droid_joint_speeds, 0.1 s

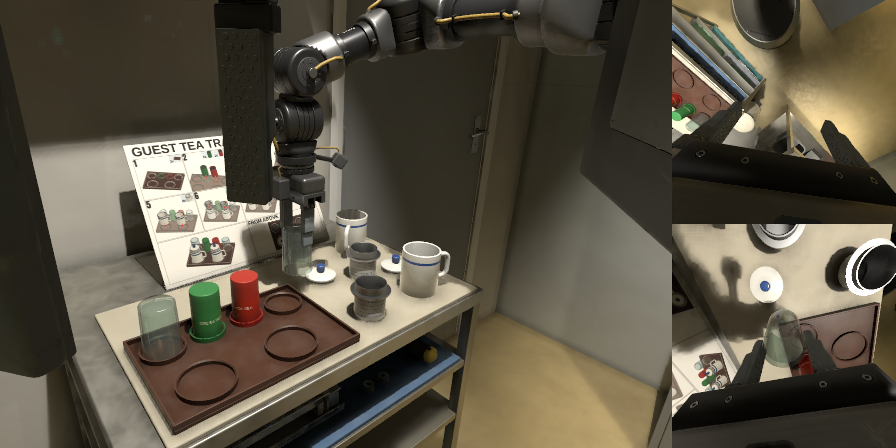R joints 92 42 -113 93 -68 0 88, 531 -346 132, 0 0 -100, -80 60 0, 53. L joints 138 37 -116 138 -65 29 -171, 372 240 389, 0 0 -100, 0 100 0, 110. Torso joints 870. Base. Camera 286 361 442, 22 -91 -36, -97 -24 2

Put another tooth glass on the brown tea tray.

[-0.19, -0.38, 0.09, -0.12, 0.02, -0.11, 0.27, 0.63, 0.00, -0.01, 0.00, 0.00, 0.00, 0.00, 0.01, 0.00, 0.000, 0.000, 0.000, 0.00]
